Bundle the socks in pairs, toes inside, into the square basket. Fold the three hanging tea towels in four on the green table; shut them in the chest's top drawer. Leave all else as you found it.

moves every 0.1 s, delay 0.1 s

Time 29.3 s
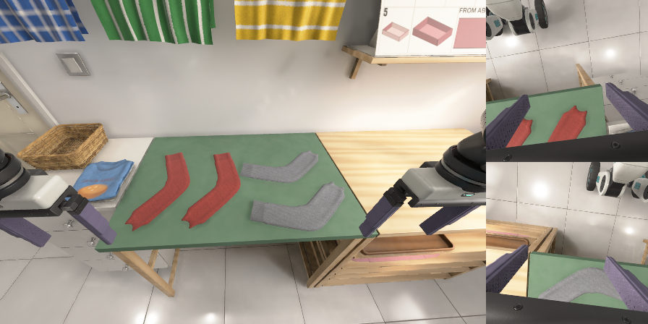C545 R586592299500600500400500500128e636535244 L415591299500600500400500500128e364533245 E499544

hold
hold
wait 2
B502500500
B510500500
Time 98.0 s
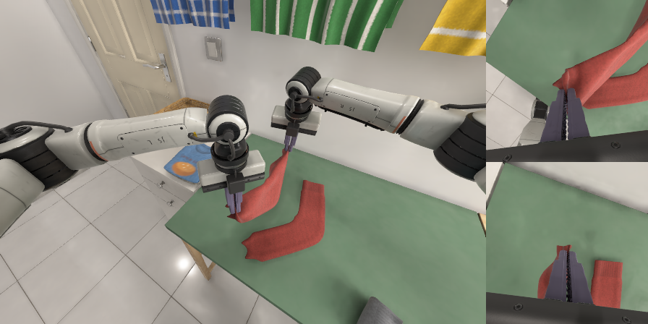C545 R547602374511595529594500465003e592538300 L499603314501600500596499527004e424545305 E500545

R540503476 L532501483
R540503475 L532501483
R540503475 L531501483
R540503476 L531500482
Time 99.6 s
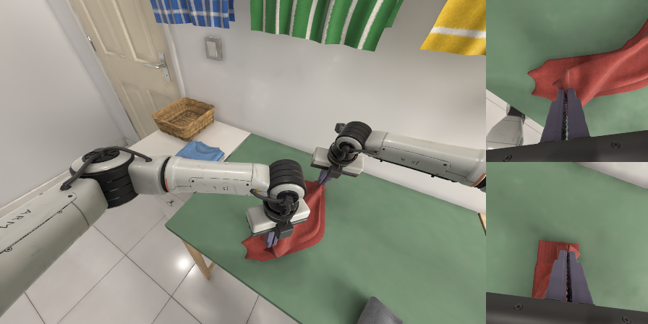C545 R572628358511595528593500464003e613548284 L518628304501600500596499527004e443557304 E500545

R494511505 L494512505
R495508504 L496510504
R495508503 L496510504
R496509503 L495510504
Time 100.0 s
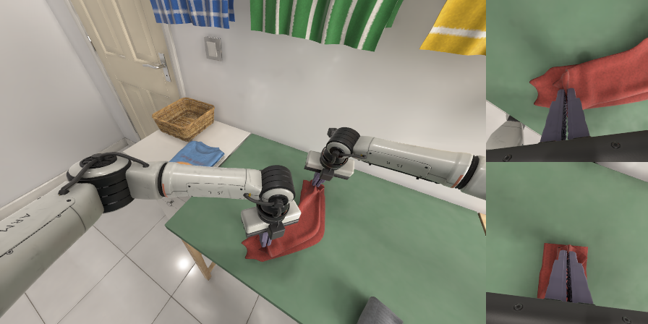C545 R570632360511595528593500464003e610550286 L516633306501600500596499527004e441559304 E500545

R496508504 L495510503
R497505502 L498506502
hold
hold
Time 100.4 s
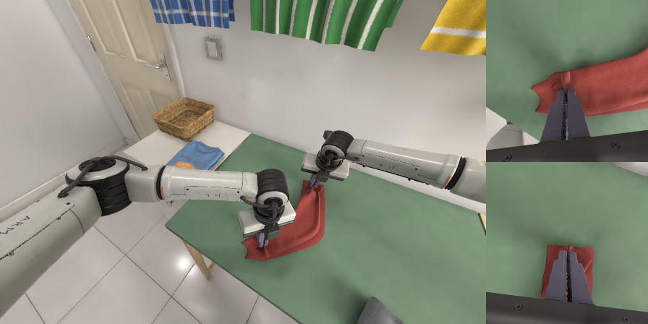C545 R569635361511595528593500464003e609551287 L515635307501600500596499527004e440560303 E500545

L500500500
R500500501500500500511 L499500500500501500510
L497500499
R500500500500500500524 L494500498500500500523
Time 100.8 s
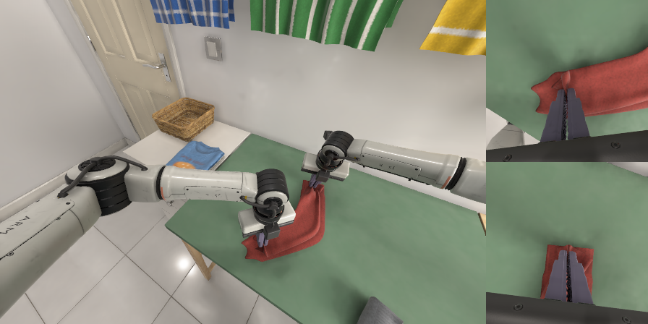C545 R569635361511595528593500464003e609551287 L514635306501600500596499526004e439560303 E500545

L493500498
R500500500501500500517 L493500498500500501533
L493500498
R500500500500500499513 L493500498500500500513
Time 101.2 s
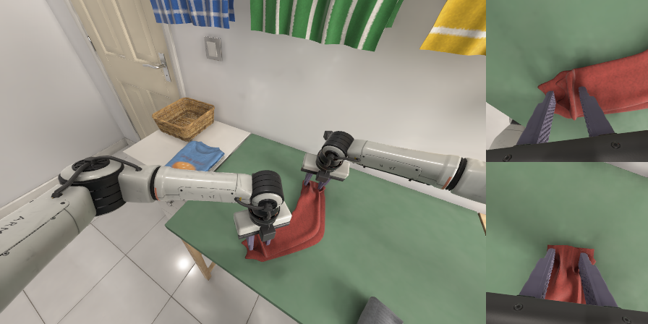C545 R569635361511595529593500464041e609551287 L511635306500600500596500527041e436560303 E500545

L493500498500500500500
L493500499
L496500499
R500497499500500500505 L499497499500500501505
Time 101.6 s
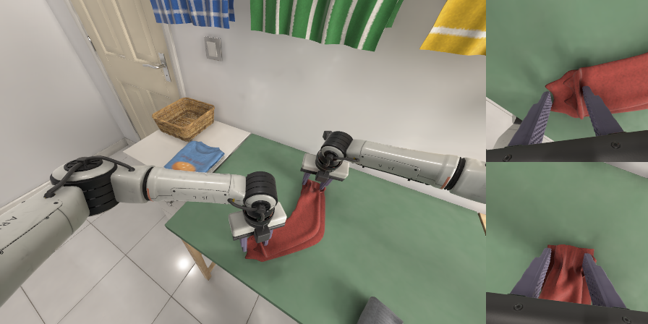C545 R569635361511595529593500465054e609551287 L509635305500600500596500527054e434560303 E500545

R499483498 L499483500
R498468496500500500505 L499468500500500500506
R497461495 L498462499
R497464495 L498464499
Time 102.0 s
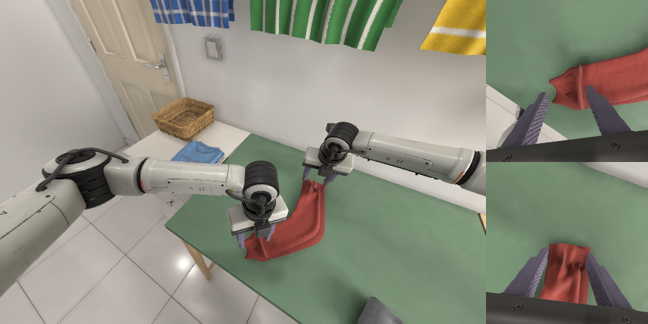C545 R568623359511595529594500465064e611546286 L508624305500600500596500527065e433554305 E500545

R499478498 L499478499
hold
R500500500 L500500500500500500500
hold
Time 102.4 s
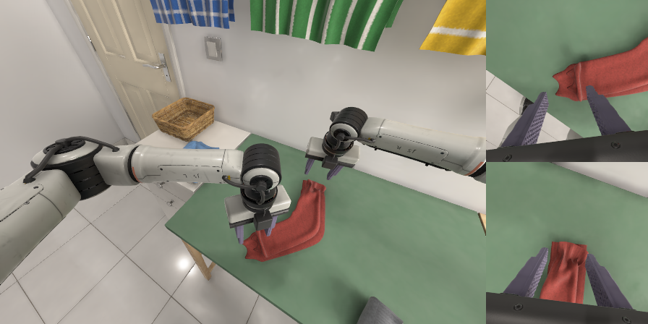C545 R568617359511595529594499465064e612544286 L508618305500600500596500527065e433552305 E500545

R499500499 L498499500
R494498495499499500500 L491497501500501500500
R489497491498497500500 L483493502
R485495487498496500500 L477491503500501500500
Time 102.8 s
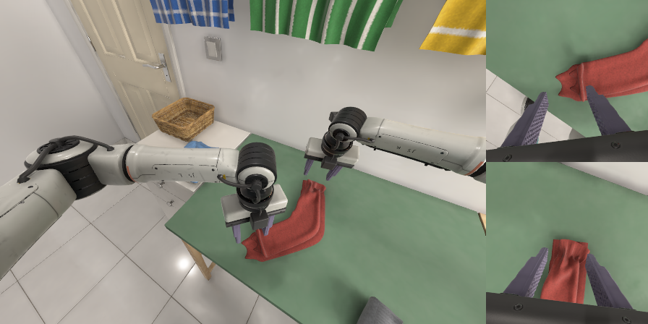C545 R565617357511595528594499467064e612544286 L504616305500600501597500526065e429551305 E500545

R484495485497495499500 L473490503499502500503
R483496484497495499500 L470489503499503500500
R481496482497495499500e496495504 L467489503500503500504
R479496480496494499500e495495505 L465489503500503500500
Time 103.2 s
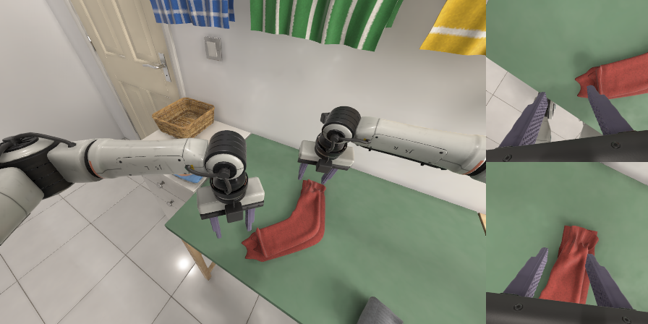C545 R557615349510596525596497474064e610543288 L491612307501600500598499522069e415548302 E500545

R478497479496493499500e493498506 L463488503500503501500
R477499479496493500500e491499507 L462488504500503501500
R477499478496493500500 L462489504500504500504
R476500477496493499500 L461490504499504500500
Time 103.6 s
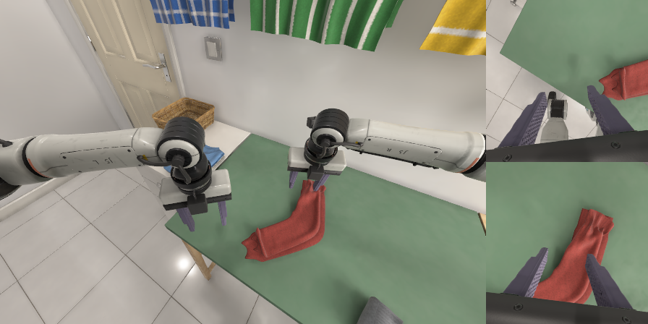C545 R547613340508598520599495485064e607542290 L474606308501600501599499517073e399544296 E500545

R475500477496493499503 L461490504499503501500
R475502477495493499500 L462491504500503501500e471490478
R475503477495492500500 L463492504500503501500e473491477
R475505476495492500500 L465493503500503500500e477493477
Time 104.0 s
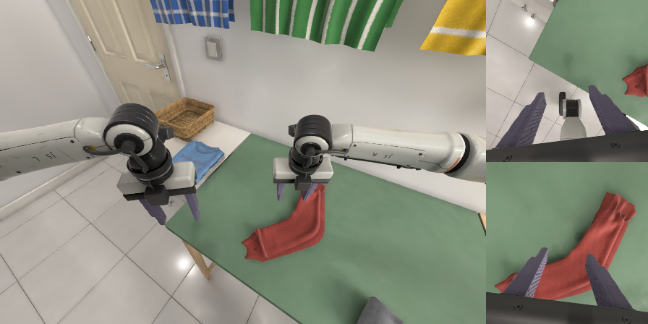C545 R536614330508599515600493497064e601543294 L457602310500600500599500512073e386541286 E500545

R475506476496493500500 L467494503500503500504
R475507477496493500500 L469495503500503501500
R476507478496493500500 L472496503500502501500
R478508479496493500500 L475497503500502500500
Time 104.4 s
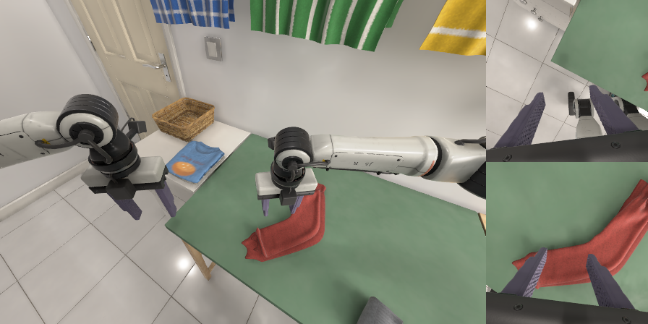C545 R524617320507599510599493508067e594545298 L443600312500600500600500507077e377539276 E500545

R478509480496493500500 L480497502
R479510480497493501500 L489498501
R480510482497494501500
R482509483497495500500 L500500500
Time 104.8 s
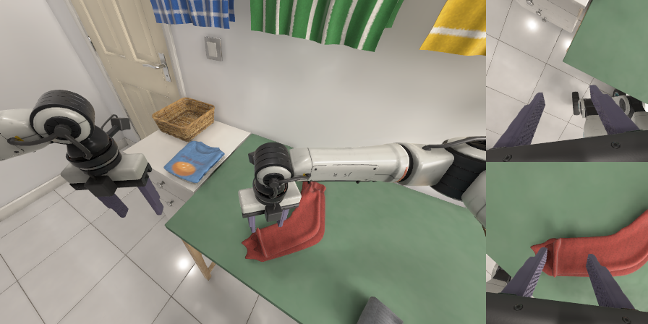C545 R515621311505600505598494519067e586549301 L437599312501600500600499506077e374538271 E500545

R484509484497495500500
R486508487498495501500
R488507489498496501500
R493504493
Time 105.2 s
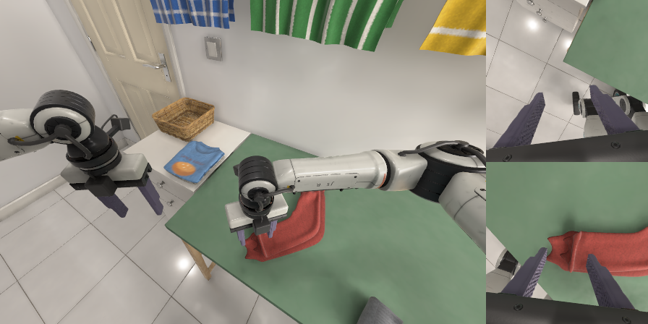C545 R509625305505600502596495526067e580552302 L437599312500600500600500506077e374538272 E500545

R497501498
hold
hold
R500505500
R501511501
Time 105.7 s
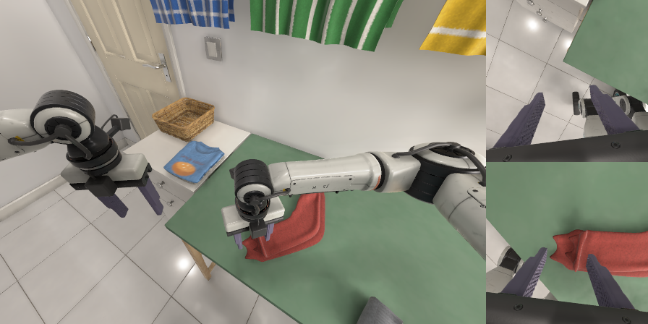C545 R508625304505600501596495526067e580552302 L437599312500600500600500506077e374538272 E500545

R501513501
R501512500
R501512500
R501512501
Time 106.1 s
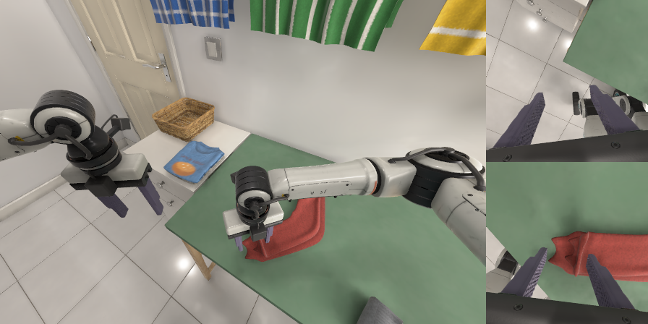C545 R508631304505600501596495526067e580555301 L438599312500600500600500506077e374538272 E500545

R500512501
R500512501
R501507500
hold
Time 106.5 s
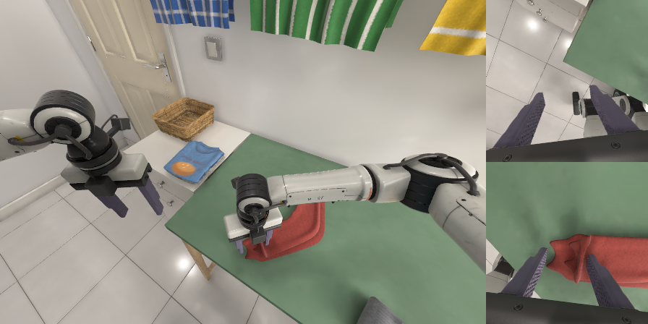C545 R508636305505600501596495526067e579557301 L438599312500600500600500506077e374538272 E500545

R500500500
hold
hold
R500501500
R500503500
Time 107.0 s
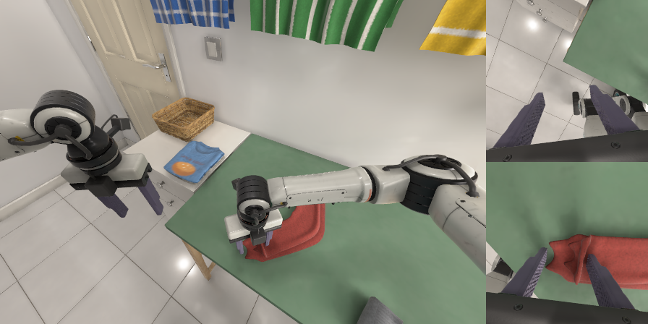C545 R509636305505600501596495526067e580557301 L437599312500600500600500506077e374538272 E500545

R500504500
R500504500
R500504500
R500504500
hold
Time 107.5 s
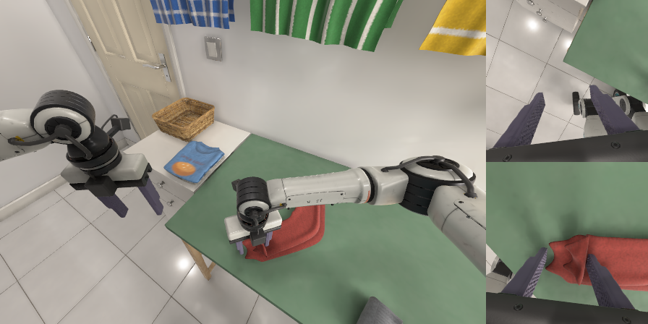C545 R508637305505600501596495526067e579558301 L437599312500600500600500506077e374538272 E500545

hold
hold
R500503500
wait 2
R501503500500500500493
R503503501
R505503501500500500484
R507503502
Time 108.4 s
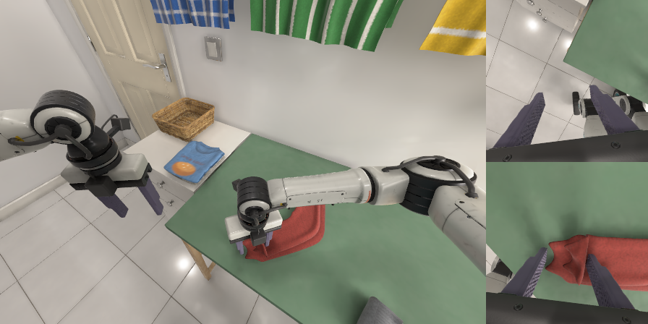C545 R510637305505600502596495526052e580558300 L438599312500600500600500506077e374538272 E500545

R505503501500499500491
R506503501
R504503501499500500491
R506503502
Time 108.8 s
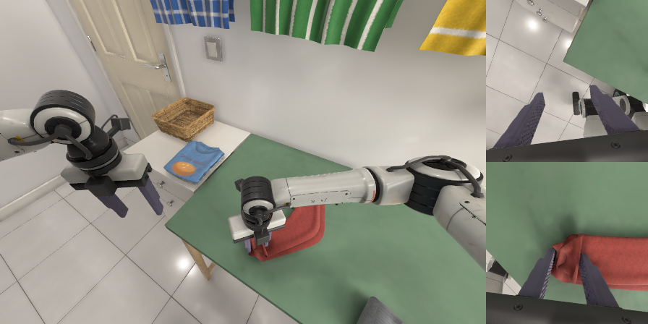C545 R512637306506600502596494527035e582557300 L438599312500600500600500506077e374538272 E500545

R505503501500500501490
R506503501
R504503501500500501492
R506503501
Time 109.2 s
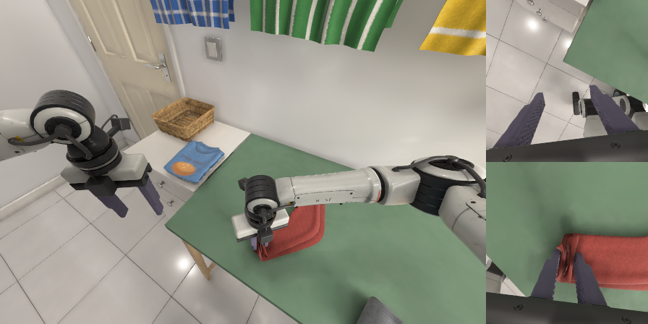C545 R514637306505600502596494527017e584557300 L437599312500600500600500506077e374538272 E500545

R505504501499500500492
R506503501
R505503501500500500491
R506503501
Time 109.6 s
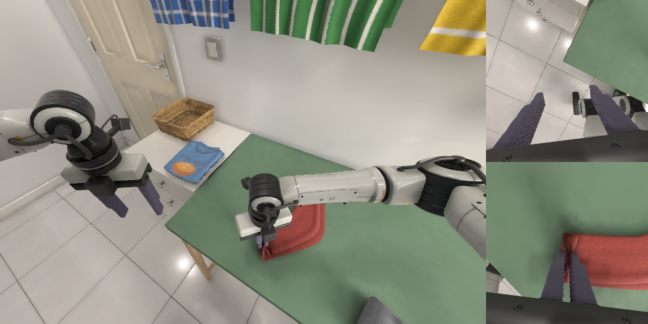C545 R515637307505600502596495527007e586557299 L438599312500600500600500506077e374538272 E500545

R506503501
hold
hold
hold
hold
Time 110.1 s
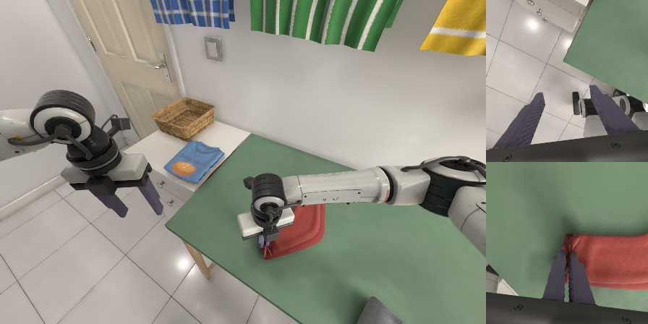C545 R516637307505600502596495527006e587556299 L438599312500600500600500506077e374538272 E500545

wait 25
R502497501499500502500
R505493501497500505500
R506489501497500508500
R506486502497500509500
R507485503497500509500
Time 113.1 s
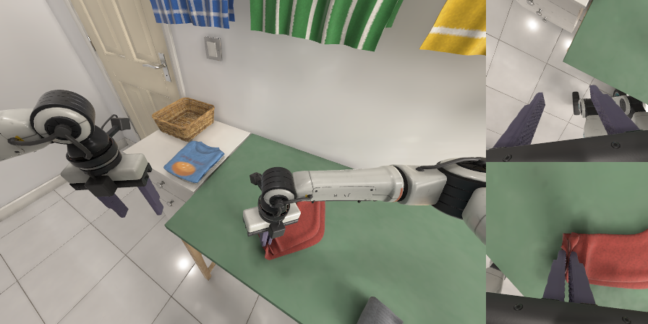C545 R518633307496600499596504527006e595555295 L437599312500600500600500506077e374538272 E500545

R510485503497500510500
R512487504497500511500
R514489504496500511500 L500500500
R515492504496500511500
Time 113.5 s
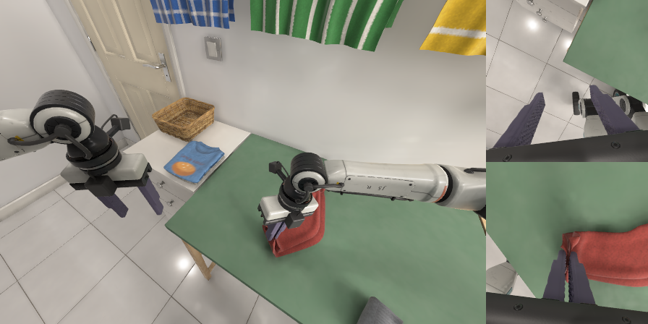C545 R523627309481598494594520527006e608553287 L437599312500600500600500506077e374538272 E500545

R516494505497500511500
R517497505497500511500
R517501505496500511500
R516504505497500510500
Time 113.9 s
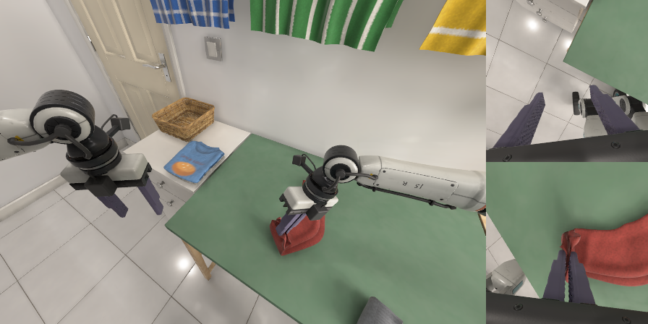C545 R530625311465593489589537525006e618553277 L437599312500600500600500506077e374538272 E500545

R515506505498501509500
R514508504497501509500
R513510503497500508500
R511511503498500507500
